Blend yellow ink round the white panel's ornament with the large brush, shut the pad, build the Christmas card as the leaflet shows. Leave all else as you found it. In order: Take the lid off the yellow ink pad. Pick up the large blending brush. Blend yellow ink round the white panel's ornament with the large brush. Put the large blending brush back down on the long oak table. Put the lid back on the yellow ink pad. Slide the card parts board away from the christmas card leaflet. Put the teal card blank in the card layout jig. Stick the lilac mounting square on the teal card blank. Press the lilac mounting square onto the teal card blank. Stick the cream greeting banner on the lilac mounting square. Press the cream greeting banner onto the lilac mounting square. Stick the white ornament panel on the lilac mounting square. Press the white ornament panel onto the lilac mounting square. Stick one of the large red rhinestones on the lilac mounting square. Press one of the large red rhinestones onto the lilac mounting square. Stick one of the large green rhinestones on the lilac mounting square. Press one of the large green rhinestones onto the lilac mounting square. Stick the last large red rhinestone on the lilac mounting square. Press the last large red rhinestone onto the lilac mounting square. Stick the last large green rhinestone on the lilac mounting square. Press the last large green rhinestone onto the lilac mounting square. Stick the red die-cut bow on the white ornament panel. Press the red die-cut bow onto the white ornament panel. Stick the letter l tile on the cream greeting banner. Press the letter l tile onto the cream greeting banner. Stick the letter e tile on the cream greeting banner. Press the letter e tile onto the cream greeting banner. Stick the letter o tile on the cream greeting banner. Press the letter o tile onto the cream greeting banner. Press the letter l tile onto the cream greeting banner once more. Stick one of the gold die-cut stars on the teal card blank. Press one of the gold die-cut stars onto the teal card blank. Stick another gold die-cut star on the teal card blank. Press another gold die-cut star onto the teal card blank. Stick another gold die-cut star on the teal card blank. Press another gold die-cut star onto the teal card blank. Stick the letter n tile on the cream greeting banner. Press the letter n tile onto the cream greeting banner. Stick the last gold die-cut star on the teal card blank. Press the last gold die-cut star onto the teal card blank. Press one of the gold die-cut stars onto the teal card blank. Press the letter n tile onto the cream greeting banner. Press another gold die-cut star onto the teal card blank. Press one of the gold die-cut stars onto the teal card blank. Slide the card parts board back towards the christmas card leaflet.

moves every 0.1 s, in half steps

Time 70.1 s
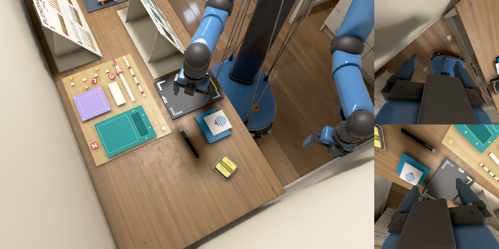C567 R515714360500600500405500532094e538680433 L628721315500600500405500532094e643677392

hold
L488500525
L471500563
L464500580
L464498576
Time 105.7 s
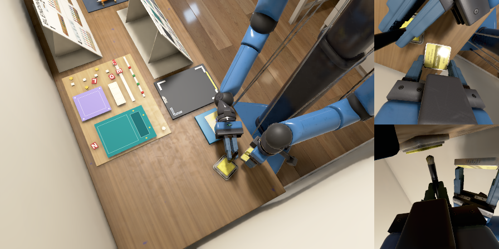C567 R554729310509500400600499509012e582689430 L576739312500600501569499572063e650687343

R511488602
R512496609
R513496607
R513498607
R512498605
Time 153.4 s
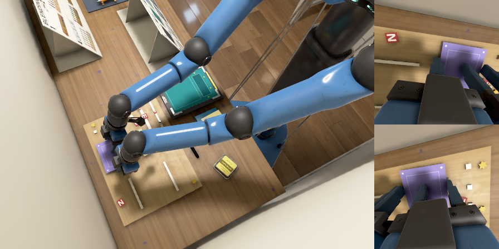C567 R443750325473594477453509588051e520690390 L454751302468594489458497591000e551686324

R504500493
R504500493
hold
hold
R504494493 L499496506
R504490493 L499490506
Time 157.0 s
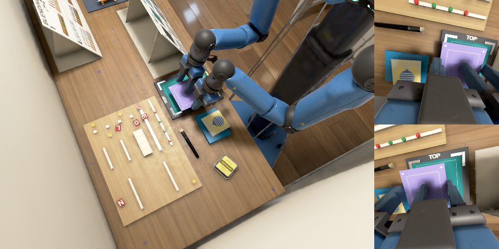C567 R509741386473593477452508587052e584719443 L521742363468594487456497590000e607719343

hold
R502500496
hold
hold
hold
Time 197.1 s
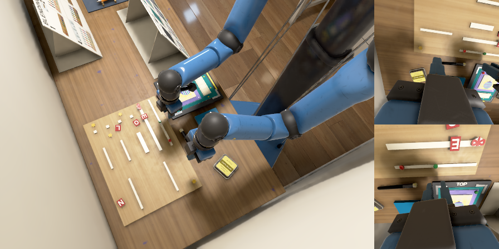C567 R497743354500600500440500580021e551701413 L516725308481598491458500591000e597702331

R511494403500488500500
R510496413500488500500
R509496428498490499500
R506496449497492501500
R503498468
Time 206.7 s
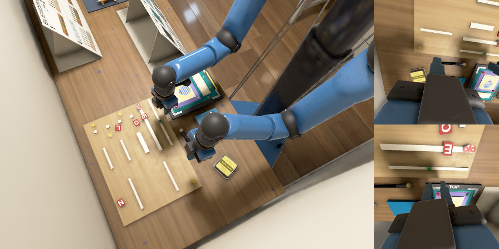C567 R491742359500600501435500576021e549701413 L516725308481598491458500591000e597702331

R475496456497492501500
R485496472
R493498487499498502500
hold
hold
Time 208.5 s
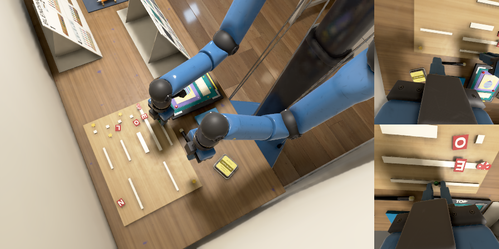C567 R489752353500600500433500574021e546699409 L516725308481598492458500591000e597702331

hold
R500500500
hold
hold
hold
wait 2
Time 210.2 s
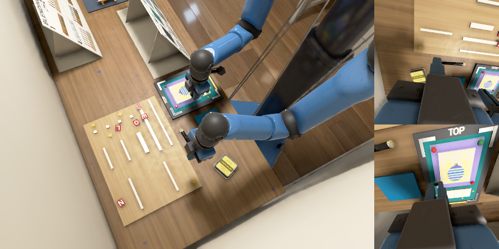C567 R523742377500600500451500587011e572706434 L516725308481598492458500591000e597702331

R548498533501510498500
R530498520
R515500510500502500500
hold
hold
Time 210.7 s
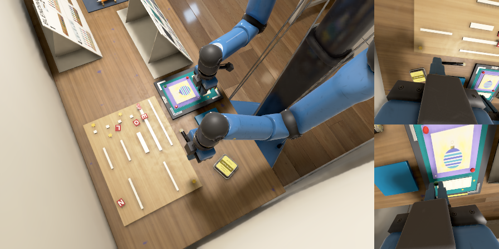C567 R529741381500600500455500589011e578705441 L516725308481598492458500591000e597702331

hold
hold
R499526497
R496550496
R496542498
R498524499
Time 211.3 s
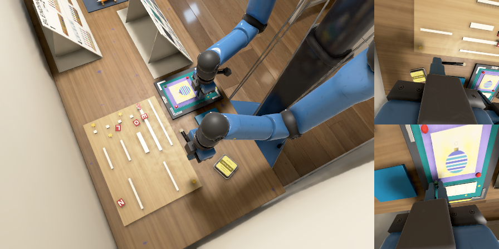C567 R528748381500600500455500589011e578705442 L516725308481598492458500591000e597702331

R500512500
R502506501500500500510
R502502501500500500506
hold
R500500500
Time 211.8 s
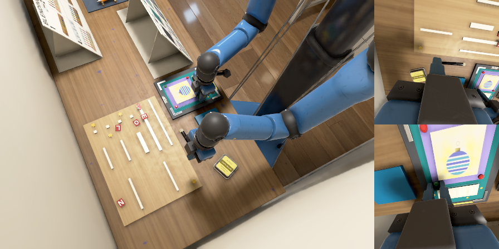C567 R528751381500600500455500589021e578705442 L516725308481598492458500591000e597702331

R500498500
R500488500
R500480500
R500484500
hold
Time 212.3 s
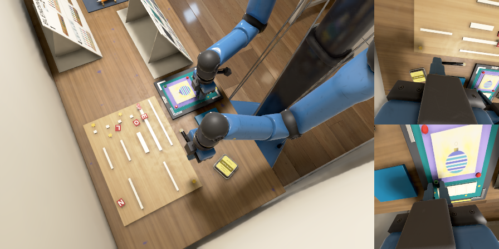C567 R528748381500600500455500589017e578705442 L516725308481598492458500591000e597702331

hold
R500500500500500500489
hold
hold
hold
hold
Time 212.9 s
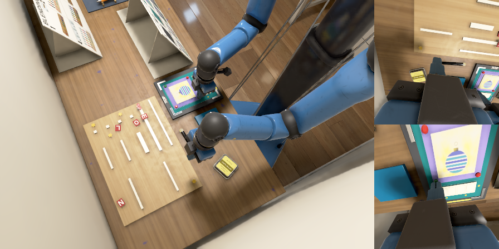C567 R528748381500600500455500589001e578705442 L516725308481598492458500591000e597702331

hold
R498502499
R493508496
R488514494
R489510495
R495504497
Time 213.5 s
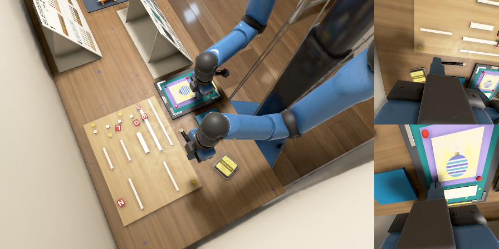C567 R527750380500600500455500589001e577705440 L516725308481598492458500591000e597702331

hold
hold
R482480495500500500537
R460458491
R431466485
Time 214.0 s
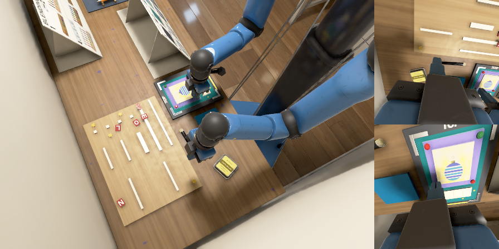C567 R522745379500600500454500589001e574706437 L516725308481598491458500591000e597702331

R409486481
R399494478
R396496479
R396496479
R398494480
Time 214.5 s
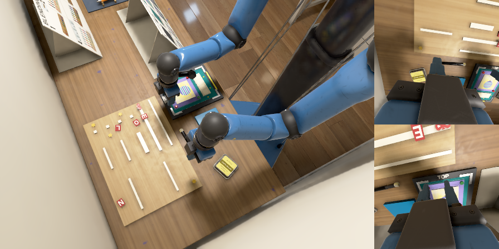C567 R492743372501600500455500589038e556704421 L516725308481598492458500591000e597702331

R398494480
R401496479499498502500
R412496480
R425496484
R446496488
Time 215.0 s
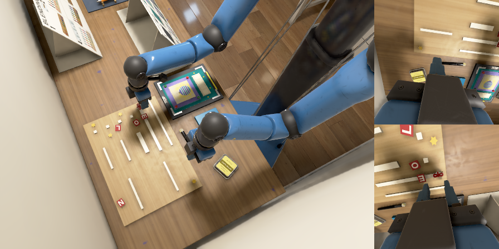C567 R468742367501600500454500589038e536695411 L516725308481598492458500591000e597702331

R465496494
R484498496
hold
hold
hold
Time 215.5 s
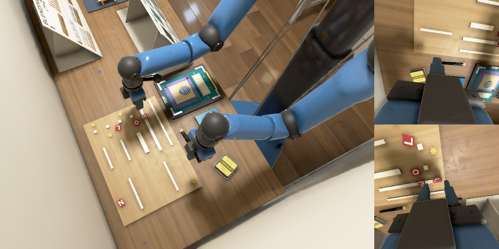C567 R465742366500600500454500589038e532693409 L516725308481598492458500591000e597702331

hold
R500526500
R501550503502498501500
R503544504
R502526501500500500500
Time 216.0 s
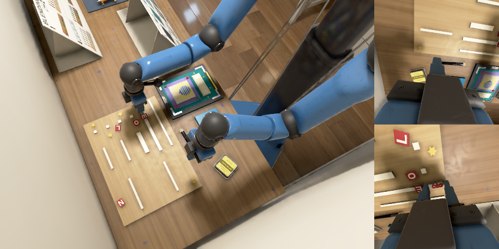C567 R465750367500600501453499588038e533694409 L516725308481598492458500591000e597702331

R500514500
R500508500
R500504500
hold
hold
R500498500500500500485
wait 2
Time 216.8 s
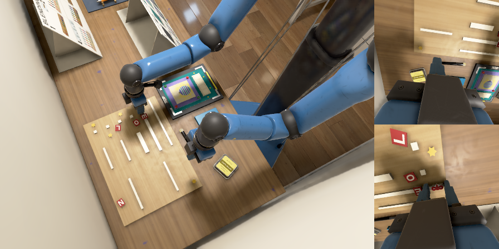C567 R465752367500600500453500588038e533694409 L516725308481598492458500591000e597702331

hold
hold
hold
hold
hold
R504474502
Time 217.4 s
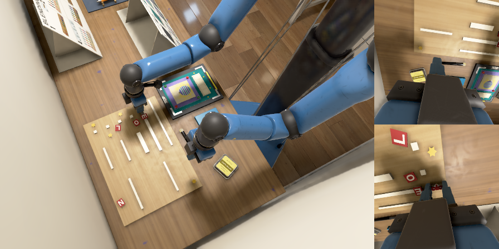C567 R465751367500600500453500588028e533694409 L516725308481598492458500591000e597702331

R512450506
R541458516
R571478527
R584490534501502498500
R587494535
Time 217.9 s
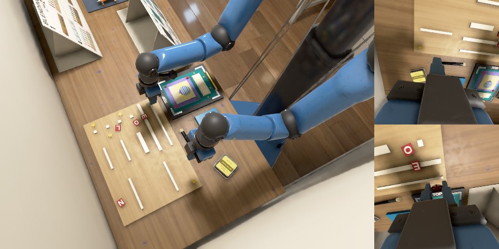C567 R478743372500600500454500589028e544700415 L516725308481598492458500591000e597702331

R587496535
R584496534
R575496529501502498500
R563498525
R547498517
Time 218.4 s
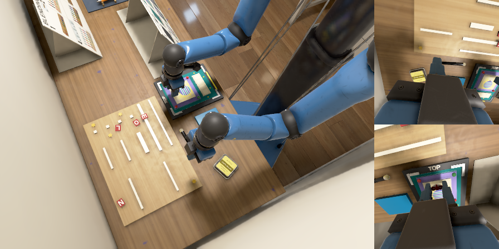C567 R500742381500600501455500589028e561705426 L516725308481598492458500591000e597702331

R530498511
R514500507
hold
R500500500
hold
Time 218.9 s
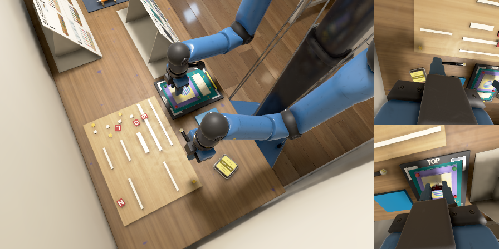C567 R503742382501600501455500589028e564705428 L516725308481598492458500591000e597702331

hold
R502520501500498500500
R504540502500496500500
R504536502
R502522501499498502500
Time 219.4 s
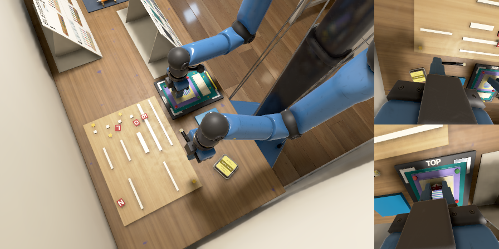C567 R504748382501600501453500588028e566705429 L516725308481598492458500591000e597702331

R500512500
R500506500500500500510
R500502500500500500506
hold
hold
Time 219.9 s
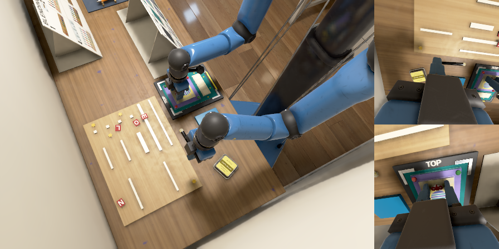C567 R504750382500600500453500588038e566706430 L516725308481598492458500591000e597702331

R500498500
R502490501
R502482501
R500486500
hold
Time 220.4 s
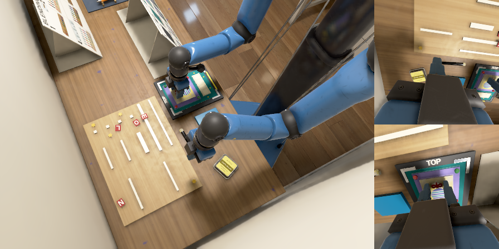C567 R504747382500600500453500588034e566706429 L516725308481598492458500591000e597702331

hold
R500500500500500500481
hold
hold
hold
hold
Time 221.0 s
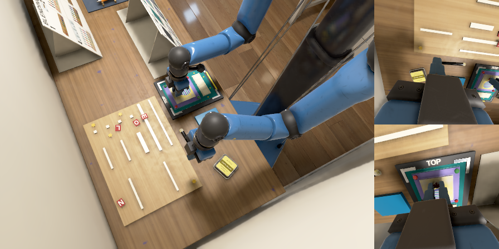C567 R504747382500600500453500588015e566705429 L516725308481598492458500591000e597702331

hold
R500502500
R500508500
R500514500
R500510500
hold
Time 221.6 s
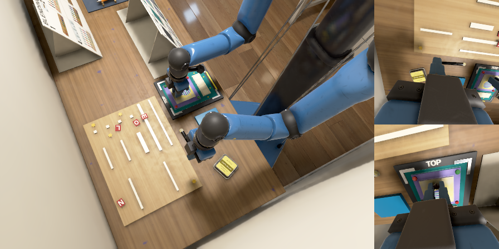C567 R504749382500600500453500588015e566705429 L516725308481598492458500591000e597702331

R500506500
hold
hold
R487484491499492502515
R468466479498482504500
R443470462497468505500
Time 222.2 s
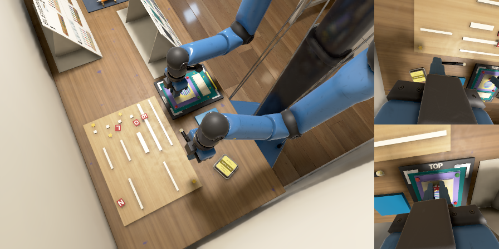C567 R500745380499600500447500585024e563705427 L516725308481598491458500591000e597702331

R427486449495458506500
R418494445494454508500
R418494445491452509500
R421494444489452508500
R421494444490452506500
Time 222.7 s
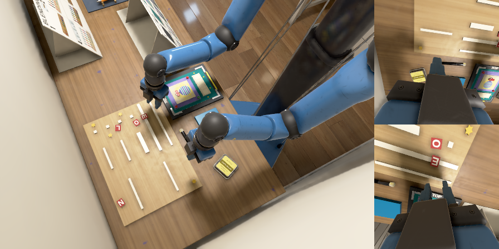C567 R479743365494599491416500554030e546700416 L516725308481598492458500591000e597702331

R421494444490452506500
R421492444490454506500
R421492444488454505500
R423494445487454503500
R432494452490458502500
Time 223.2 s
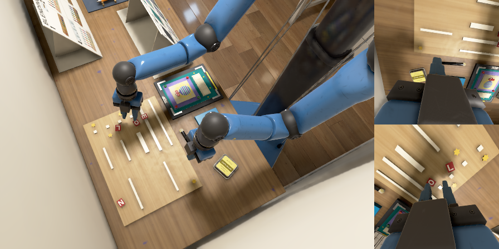C567 R457741349498598479401500512030e526688405 L516725308481598491458500591000e597702331

R444494460492464503500
R459496470493474501500
R473496482495484502500
R487496491
hold
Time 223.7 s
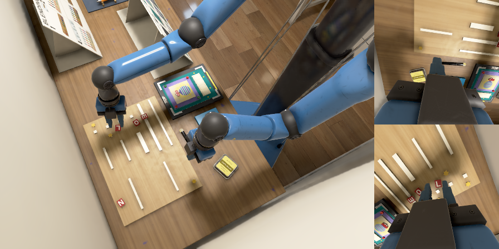C567 R448741342502597474400500491030e514677399 L516725308481598492458500591000e597702331

R500500500500500500500
hold
hold
hold
R499534502
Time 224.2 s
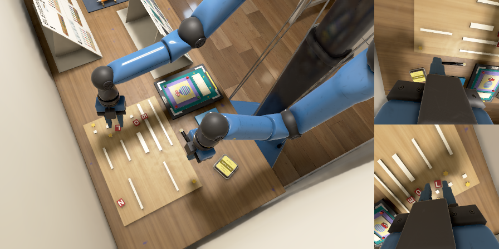C567 R447741342502597474400500491030e514677399 L516725308481598492458500591000e597702331

R499564502500498500500
R499554502
R499528502
R502516501
R500508500
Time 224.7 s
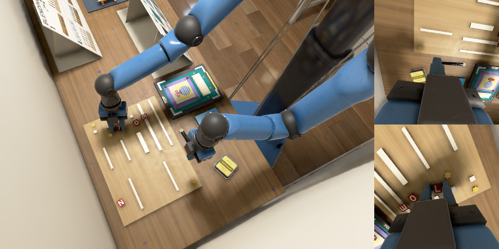C567 R447753343502597474401500490030e512673397 L516725308481598492458500591000e597702331

R500502500
hold
R502500501500500500484
R500500500
hold
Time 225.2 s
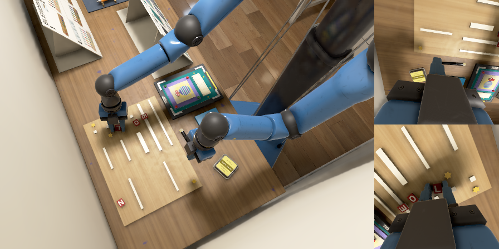C567 R447753343502597474401500490029e512673397 L516725308481598492458500591000e597702331

hold
hold
hold
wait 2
R502470501500502500500
R508444506500504500500
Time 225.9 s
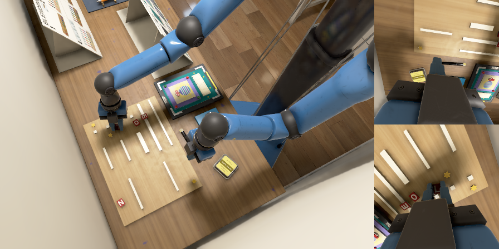C567 R447750343502597474400499490020e513675398 L516725308481598492458500591000e597702331

R528454521500512500500
R548474538499520497500
R563486548499526497500
R571492554500532500500
R577498559500534500500
